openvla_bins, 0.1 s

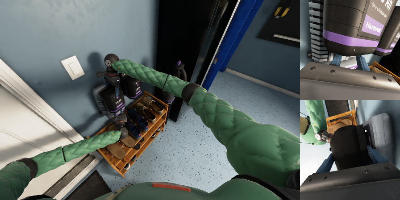R -266 -64 819, -20 79 58, -76 -50 43, 97. L -264 75 957, -30 -78 56, 95 -22 20, 40. Camera 1085, 0 -65 -76

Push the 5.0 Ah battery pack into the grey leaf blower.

130 129 127 128 130 131 202 130 130 128 127 128 128 46
